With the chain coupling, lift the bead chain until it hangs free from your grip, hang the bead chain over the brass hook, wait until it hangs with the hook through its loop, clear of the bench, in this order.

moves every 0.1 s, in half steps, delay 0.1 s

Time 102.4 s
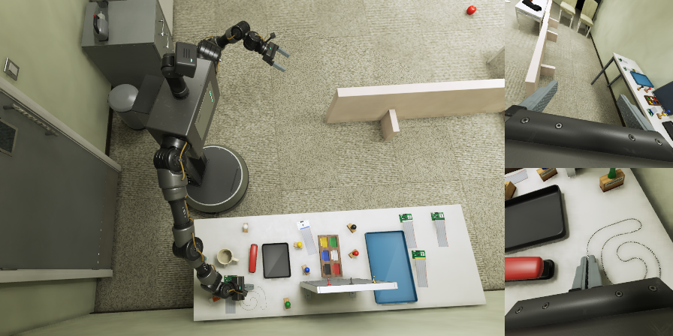C572 R493936231566575502503500400002e426840275 L540857516585541467476474406110e433864545

R500486500
R500468500497500501500
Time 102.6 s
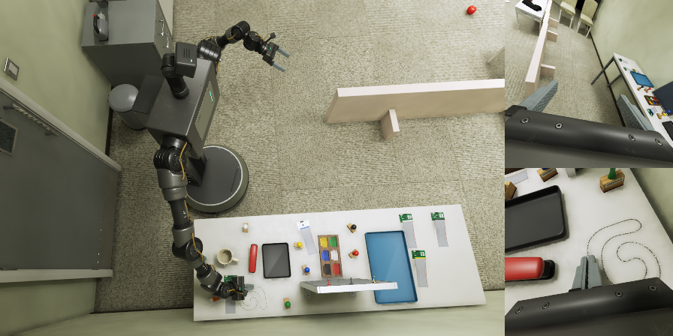C572 R493935231566575502503500400002e426839275 L541857516585541467476474406110e433864545

R500448500
R498422499497500501500
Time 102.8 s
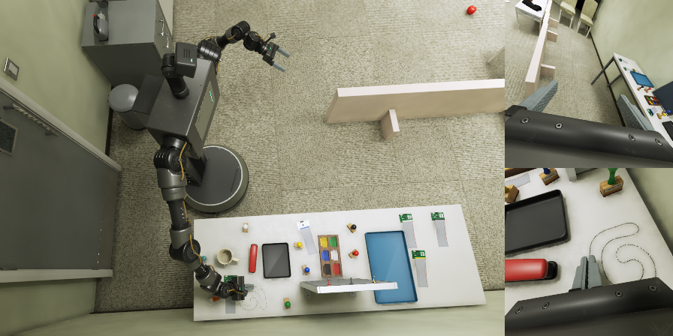C572 R493932231566575501503499400002e424835272 L541857516585541467476474406110e433864545

R499404502497500501500
R499390502496500500500
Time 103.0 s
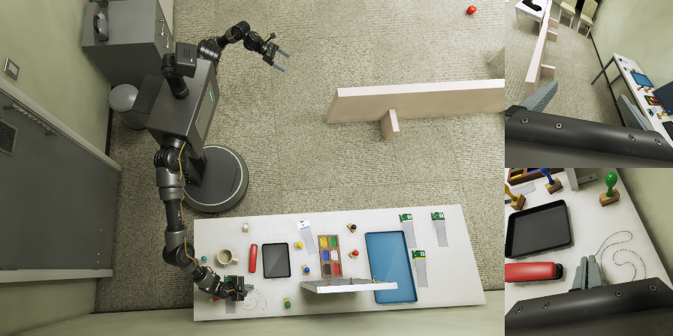C572 R493923231566576500503498400002e420827268 L541857516585541467476474406110e433864545

R499386502494500499500
R499388502494500499500
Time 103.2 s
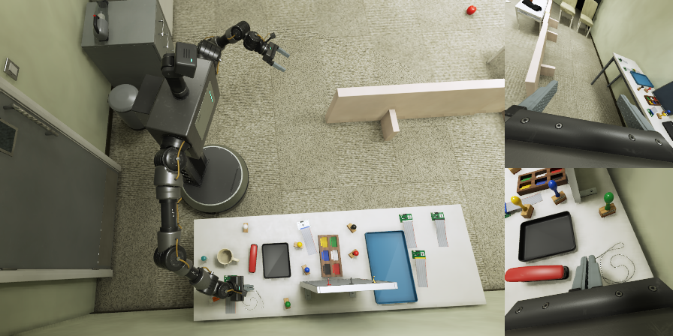C572 R493908231566575498502495400002e411812264 L541857516585541467476474406110e433864545

R502388501492502498500
R502388501491502499500
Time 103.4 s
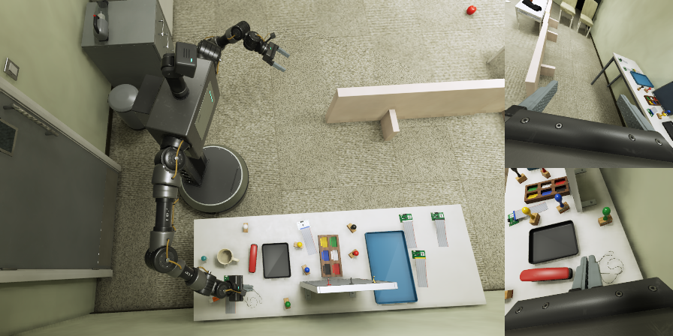C572 R493900231566575496502493400002e408808263 L540857516585541467476474406110e433864545

R500386500491502499500
R500388500491500499500
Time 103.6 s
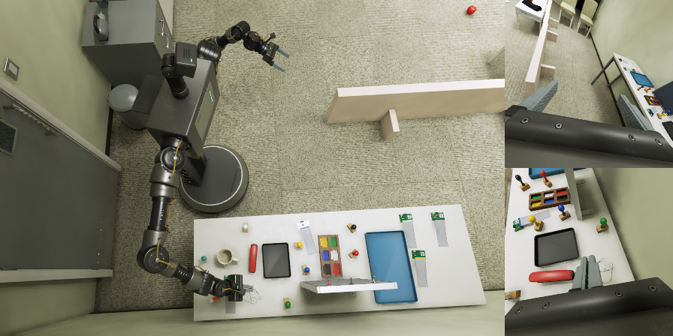C572 R493888231566575492501489401002e402802263 L540857516585541467476474406110e433864545

R502388501489500498500
R502388501489502498500
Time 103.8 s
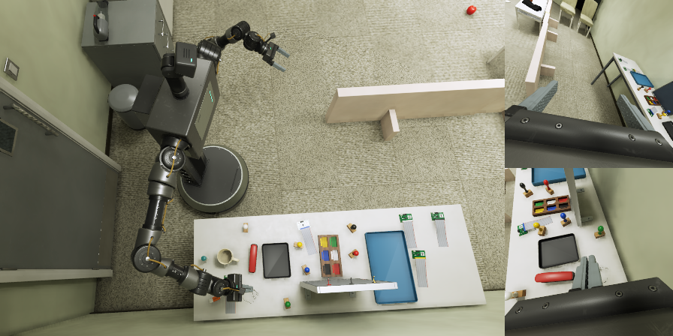C572 R493876232567574490500486401002e397797263 L540857516585541467476474406110e433864545

R502388501491502499500
R500388500491502499500
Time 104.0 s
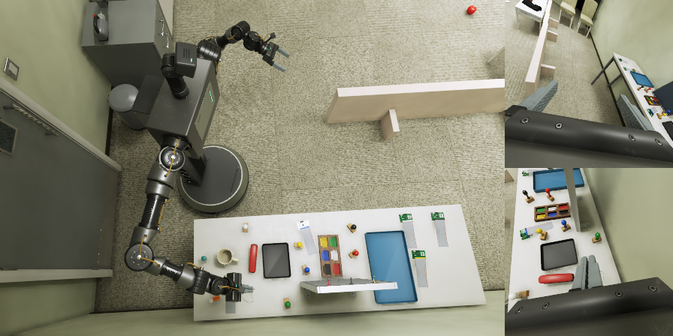C572 R493864232567573486499482402002e392793264 L540857516585541467476474406110e433864545

R502390501488502500500
R502390501488502500500
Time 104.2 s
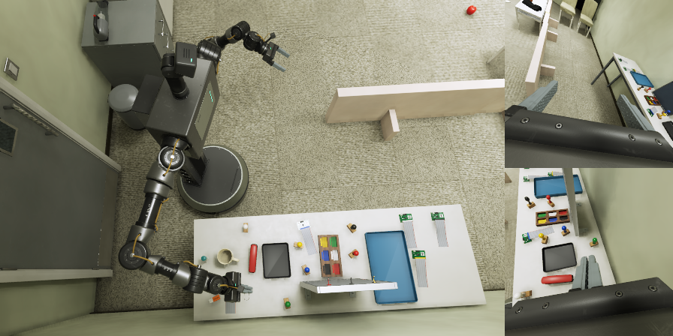C572 R493852232567572483499478402002e389791265 L540857516585541467476474406110e433864545

R502388501488502500500
R500392500489502498500
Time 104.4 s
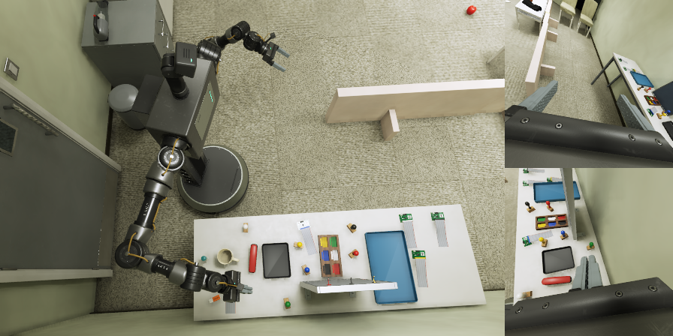C572 R493838232567571478498473404002e388789266 L540857516585541467476474406110e433864545

R502400501489502498500
R502416501491502499500
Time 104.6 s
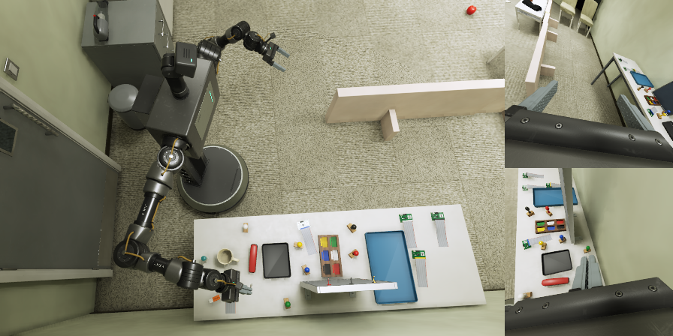C572 R493829232567570476497470405002e388789266 L540857516585541467476474406110e433864545

R502434501491502499500
R503452499
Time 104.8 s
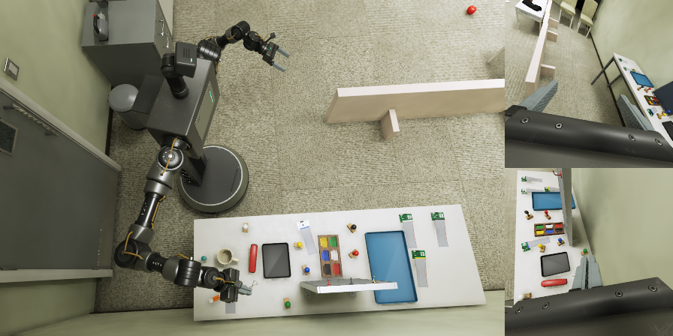C572 R493821232567569473496467406002e389788265 L540857516585541467476474406110e433864545

R503468499496500500500
R500484500
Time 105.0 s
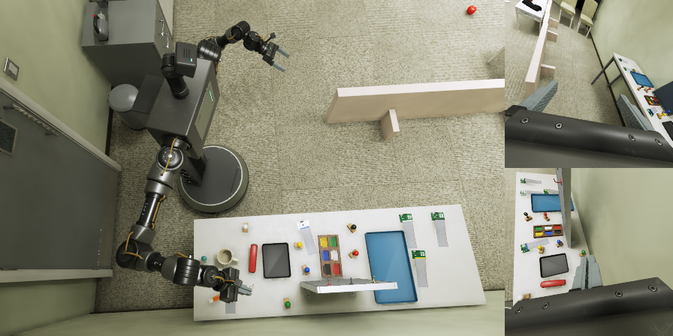C572 R493816232567569471496465406002e390788265 L540857516585541467476474406110e433864545

R500494500
hold
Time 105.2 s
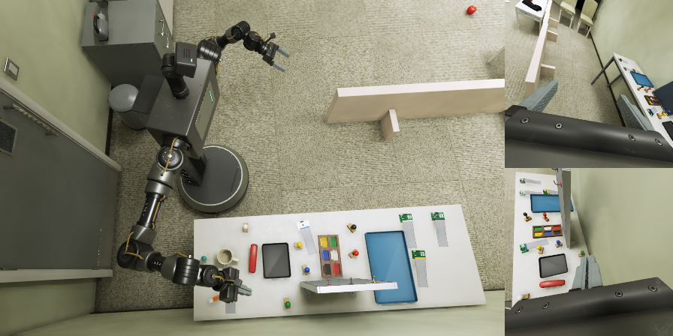C572 R493815232567568471496464407002e391788265 L541857516585541467476474406110e433864545

hold
hold
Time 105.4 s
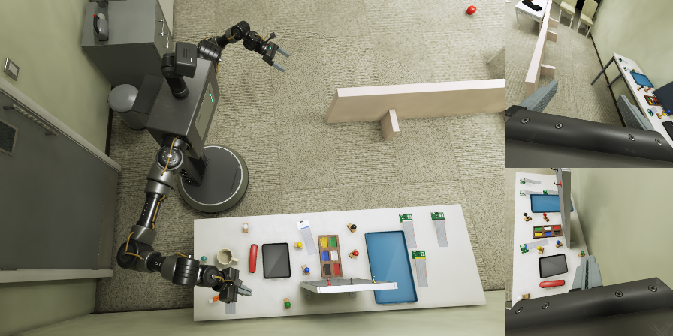C572 R493815232567568471496464407002e391789265 L540857516585541467476474406110e433864545

hold
hold
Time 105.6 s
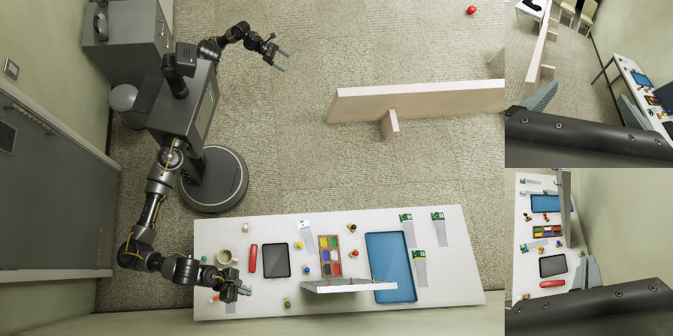C572 R493815232567568471496464407002e391789265 L540857516585541467476474406110e433864545

hold
hold
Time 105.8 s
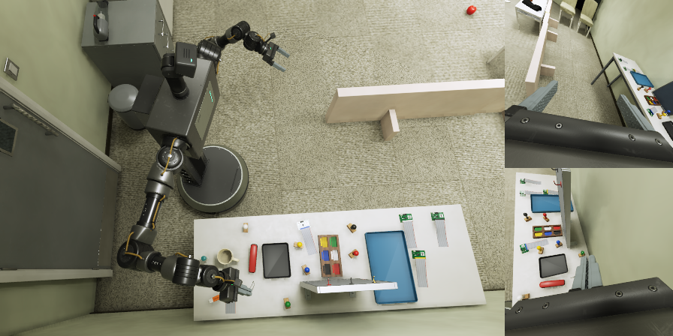C572 R493815232567568471496464407002e391789265 L540857516585541467476474406110e433864545

hold
B501500504
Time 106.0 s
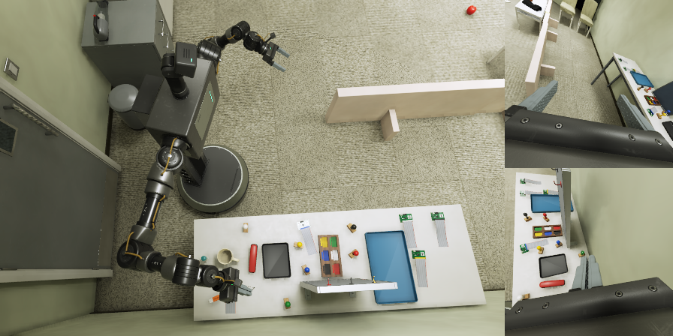C572 R493815232567568471496464407002e391789265 L540857516585541467476474406110e433864545

B505500516
R502500501 B510500533
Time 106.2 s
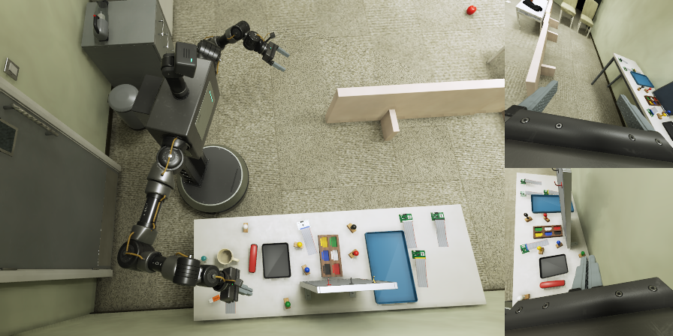C572 R497815233568568472498464407002e395788264 L539856518586541469478474406110e432864545

R510502503 L503502502 B515501548
L505504503 B518501559
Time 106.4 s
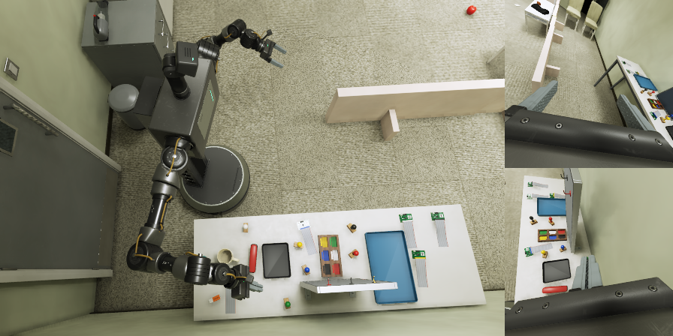C572 R508815237569568476502464407002e401788263 L536856524587541473483474405110e429864546

R510500503 L502504504 B520501564
B520501564
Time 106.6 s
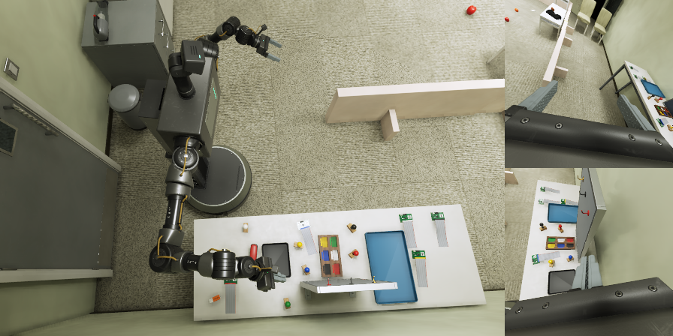C572 R537815250571569484514464408002e430789262 L529857538590541484494474404110e418864546

B519501560
L497498501 B516501552
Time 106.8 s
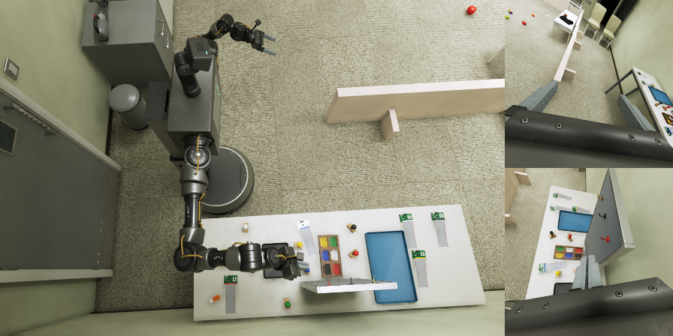C572 R553815259572569489521464409002e441789263 L524857545591541490502474403110e414864545

B512501537
R497500498 B507500521
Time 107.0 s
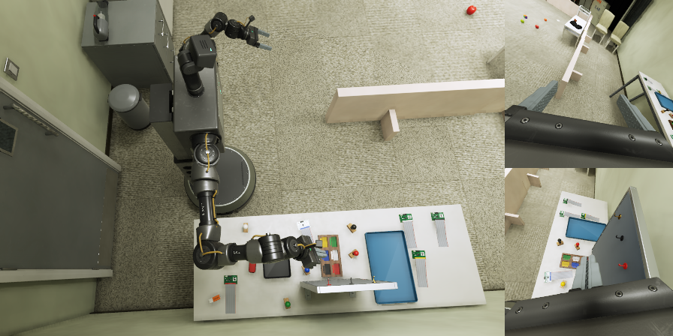C572 R568815269573569495527464411002e458789265 L517857553591541497509474404110e407864544

R493498496 L499498497
R490498494
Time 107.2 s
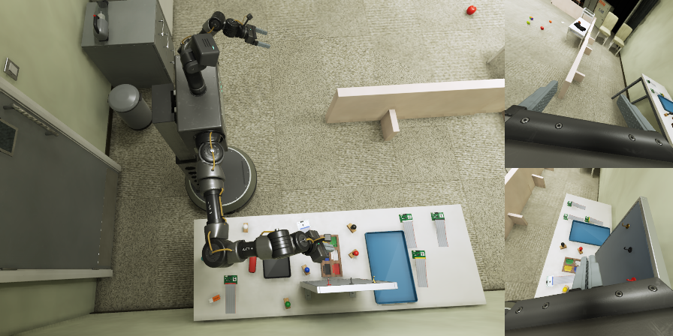C572 R573815273573569496530464412002e465789266 L516857555591541499511474404110e405864544

hold
hold
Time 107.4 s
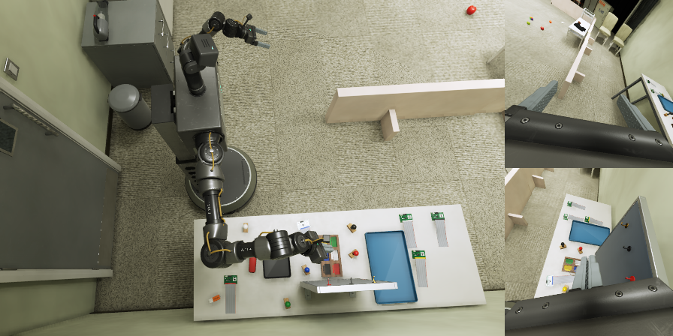C572 R571815271573568496529464411002e465789266 L516857554591541499511474404110e405864544

hold
hold
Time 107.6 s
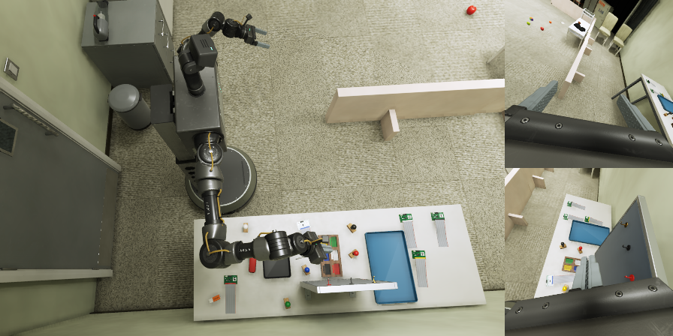C572 R571815271573568496529464411002e465788266 L516857554591541499511474404110e405864544

hold
hold
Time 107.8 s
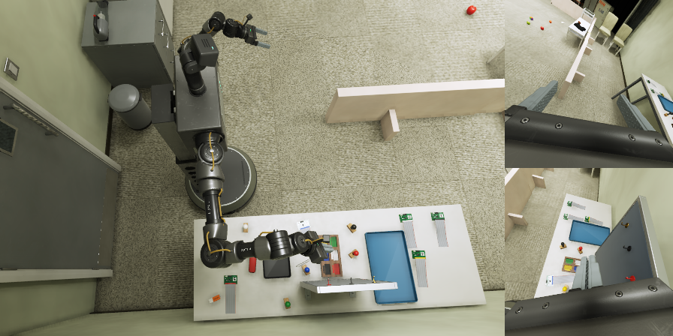C572 R571815272573568496529464411002e465789266 L516857555591541499511474404110e405864544

hold
hold
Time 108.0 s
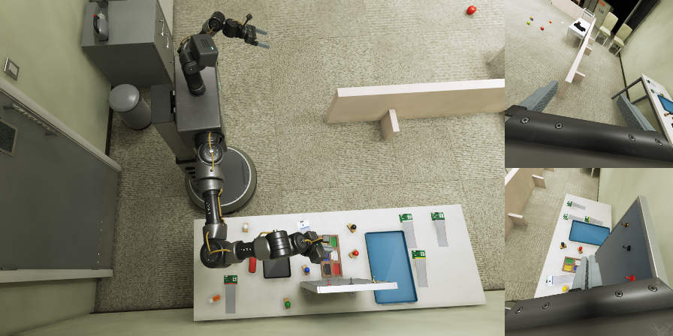C572 R571815271573568496529464411002e465789266 L516857554591541499511474404110e405864544

R505500499498500499500
R509500496496502500500
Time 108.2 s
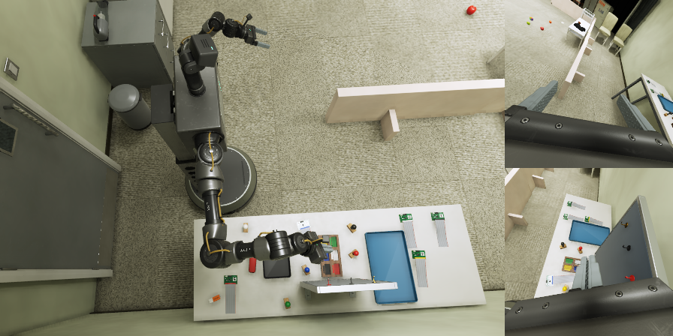C572 R571815271573568496529464411002e465788266 L516857554591541499511474404110e405864544

R518500489492504498500
R526500483488508497500
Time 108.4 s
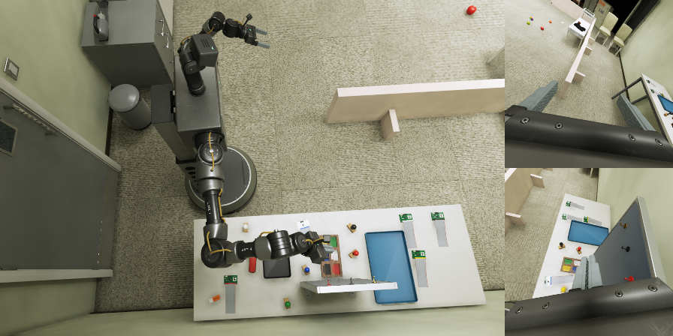C572 R572815271573568494528462412002e465789266 L516857555591541499511474404110e405864544

R539502476484512495500
R550502473481514496500
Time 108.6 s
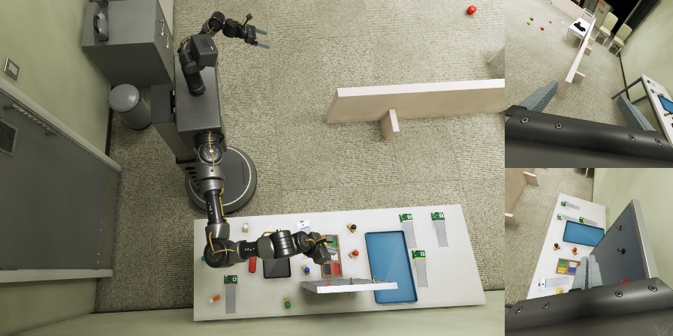C572 R575815269574567489525458413002e468789267 L516857554591541499511474404110e405864544

R559504470479518497500
R562504469477520496500
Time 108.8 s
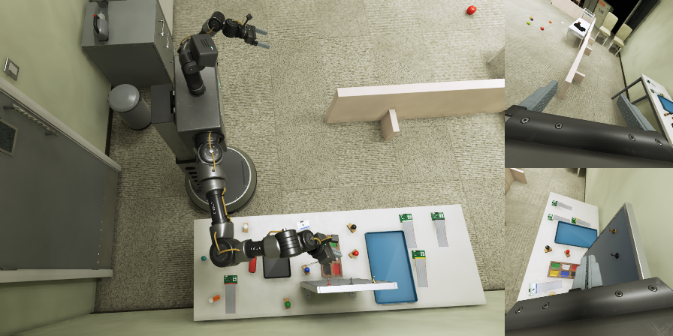C572 R581815266574565481520452415002e473791268 L516857554591541499511474404110e405864544

R560504472477522496500
R554504478480522498500
